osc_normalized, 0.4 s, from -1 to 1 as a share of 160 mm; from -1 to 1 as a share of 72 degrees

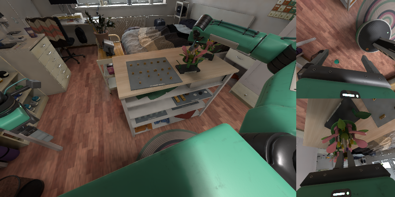R 697 -610 1059, 49 -51 -71, 72 69 0, 12. L 410 284 1004, -1 0 -100, -83 -55 0, 110. Base. Camera 128 -26 1350, 60 -24 -76, -36 -93 0

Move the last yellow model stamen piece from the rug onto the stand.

[0.038, -0.026, -0.207, 0.000, 0.000, 0.000, 0.99, 0.000, 0.000, 0.000, 0.000, 0.000, 0.000, -1.00, 0.000, 0.000, 0.000]
